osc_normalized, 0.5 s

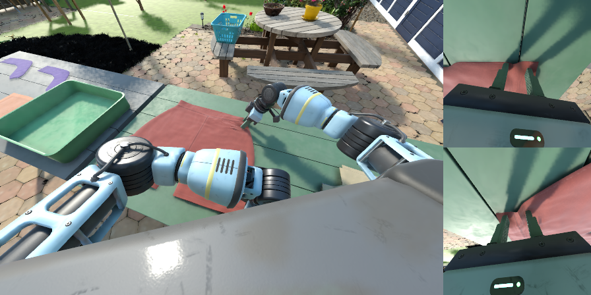R 644 -231 817, 23 36 -91, -86 52 -1, 35. L 267 -127 815, 7 11 -99, -78 63 1, 35. Base. Head -12 55. Camera 166 -15 1338, 56 -12 -82, -21 -98 0

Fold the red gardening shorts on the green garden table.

[-0.026, 0.012, 0.000, 0.001, 0.005, -0.001, 0.58, 0.020, -0.013, -0.001, 0.002, 0.003, 0.006, 0.58, 0.000, 0.000, 0.000, 0.000, 0.000]
